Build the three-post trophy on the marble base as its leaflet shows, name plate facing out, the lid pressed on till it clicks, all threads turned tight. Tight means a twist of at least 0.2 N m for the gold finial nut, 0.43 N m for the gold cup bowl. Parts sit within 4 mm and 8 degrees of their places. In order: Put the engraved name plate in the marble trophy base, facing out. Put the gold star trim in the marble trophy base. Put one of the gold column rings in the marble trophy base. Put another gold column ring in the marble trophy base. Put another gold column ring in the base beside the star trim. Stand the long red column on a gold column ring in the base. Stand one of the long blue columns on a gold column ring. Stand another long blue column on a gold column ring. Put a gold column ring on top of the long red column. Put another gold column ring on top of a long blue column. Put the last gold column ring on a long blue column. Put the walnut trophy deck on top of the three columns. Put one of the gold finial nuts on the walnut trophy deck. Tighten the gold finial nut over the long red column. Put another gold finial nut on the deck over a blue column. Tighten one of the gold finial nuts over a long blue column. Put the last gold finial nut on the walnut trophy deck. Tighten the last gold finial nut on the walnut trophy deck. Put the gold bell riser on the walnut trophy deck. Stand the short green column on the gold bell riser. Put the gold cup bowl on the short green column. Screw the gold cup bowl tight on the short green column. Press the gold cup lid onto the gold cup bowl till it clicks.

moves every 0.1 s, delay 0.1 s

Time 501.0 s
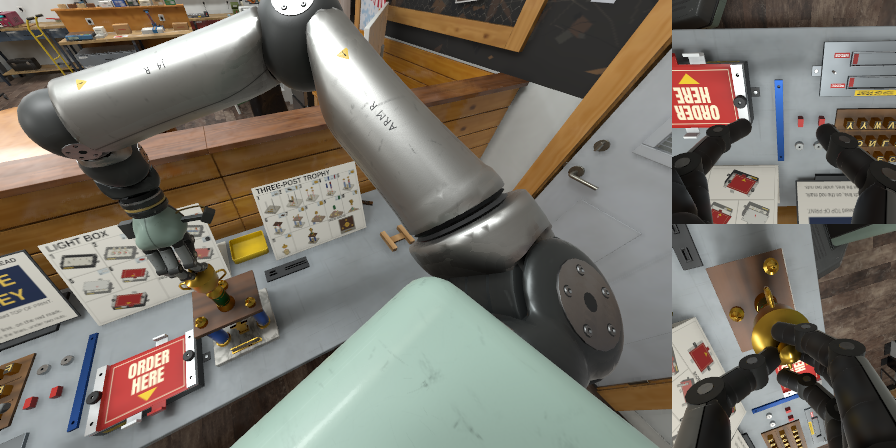C549 R424603313508598481525480405010t500489643i523499644m500517649r477499643e492513330 L331630242500600500406500466055t500537645i523398629m500464647r477397629e368538181

Rt500505498m500490497
Rt500501499m500498499
Rt500499500i500501500m500501500
Ri500502500r500501500
Rt500499500m500501500r500502500
Rt500499500i500503500m500501500
Rt500496500i500505500m500504499r500505500
Rt500490501i500512502m500505499r500513502
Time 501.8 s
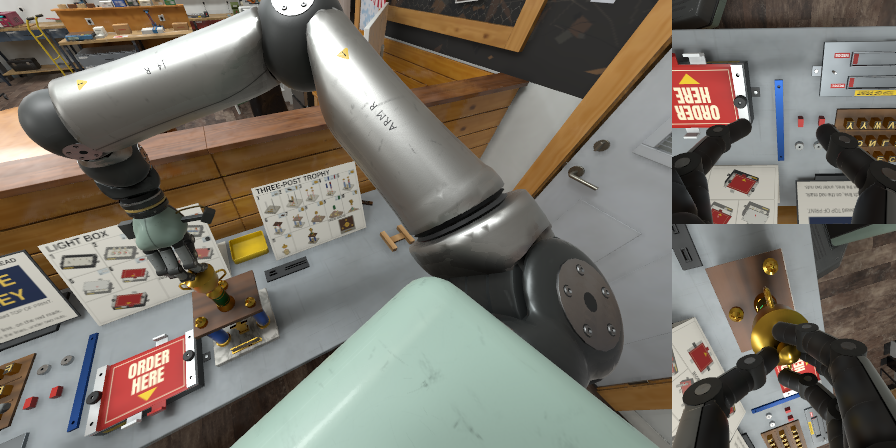C549 R424603313508598481525479405014t500487643i523501644m500519649r477501643e492513330 L331630242500600500406500466055t500537644i523398629m500464647r477397629e368538181

Rt500483501i500519502m500506498r500519502
Rt500478502i500520502m500507499r500520503
Rt500479501i500519501m500508499r500518502
Rt500486501i500516501m500510499r500516501
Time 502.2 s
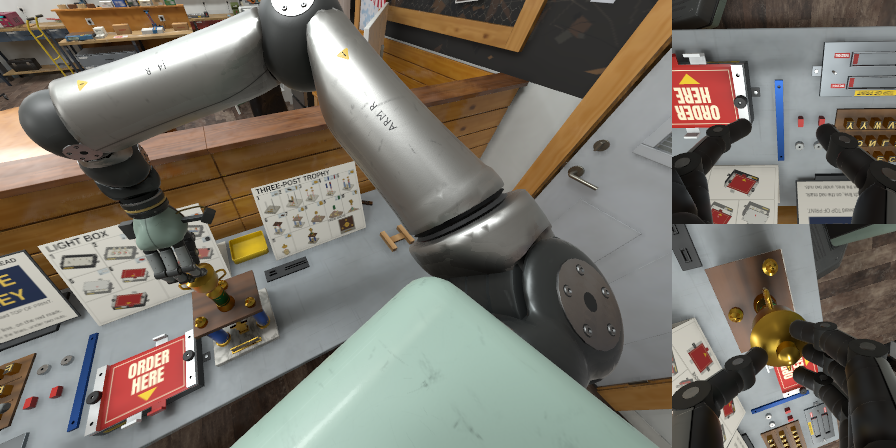C549 R424603313508598481525479405033t500474644i523517646m500524647r477517646e492513330 L331630242500600500406500466055t500537644i523398629m500464647r477397629e368538181

Rt500490500i500514500m500511499r500514500
R502499499i500511500r500511500
Rt500497500m500505500r500507500
Rt500500501
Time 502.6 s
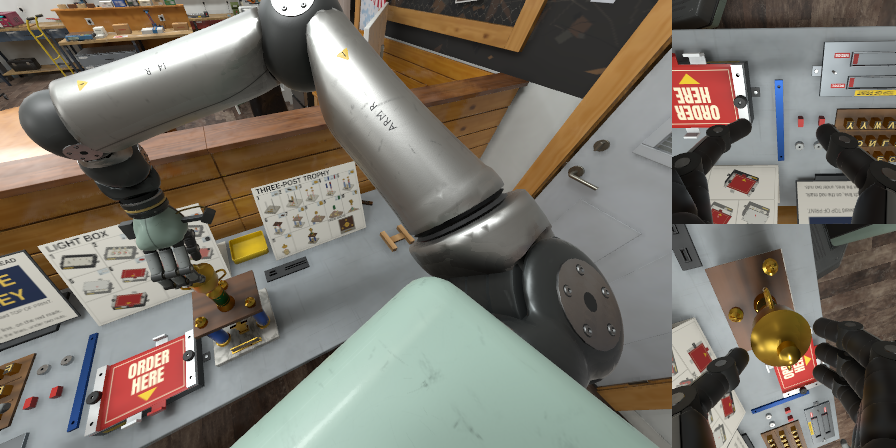C549 R424603313508598481525479405060t500459645i523536646m500537646r477535647e492513330 L331630242500600500406500466055t500537644i523398629m500464647r477397629e368538181

Rt500501500
Rt500502500
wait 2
R502497500
R502488500
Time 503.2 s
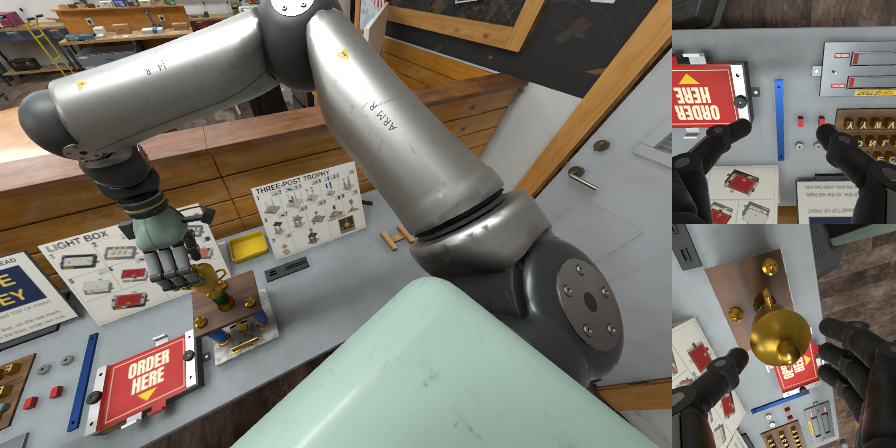C549 R424603313508598481525479405060t500460645i523538646m500538647r477538647e492513330 L331630242500600500406500466055t500537644i523398629m500464647r477397629e368538181

R504481500
R510484502501500501500
R520489506502500501500
R536491514505500502500
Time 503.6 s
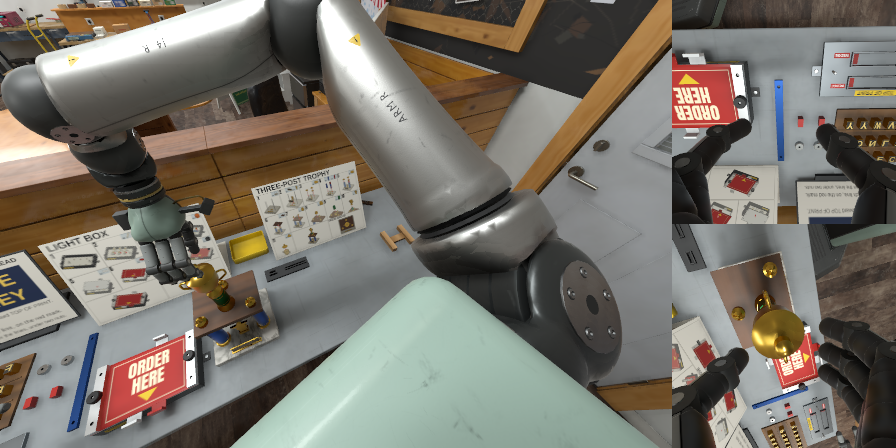C549 R427597314508598482525481405060t500460645i523538646m500538647r477538647e495509331 L331630242500600500406501466055t500537645i523398629m500464647r477397629e368538181

R549491521508500504500
R557492524509500504500e554486520
R555493524509500504500e552488514
R541496520507500503500e538494509
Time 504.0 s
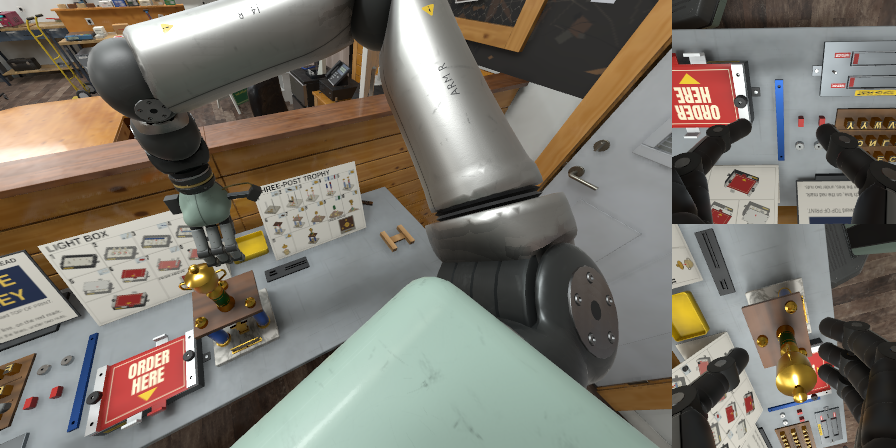C549 R447594323502600494526493404060t500460645i523538646m500538647r477538647e515504339 L331630242500600500406500466055t500537644i523398629m500464647r477397629e368538181

R526498514505500501500
R511499507
hold
R501500499
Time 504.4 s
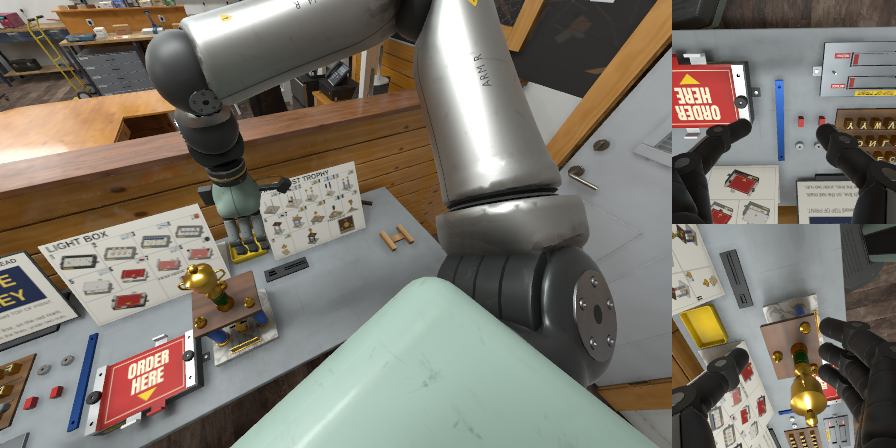C549 R456593329500600500526500403060t500460645i523538646m500538647r477538647e527502342 L331631242500600500406500466055t500537644i523398629m500464647r477397629e367538181

hold
hold
R503499500
hold
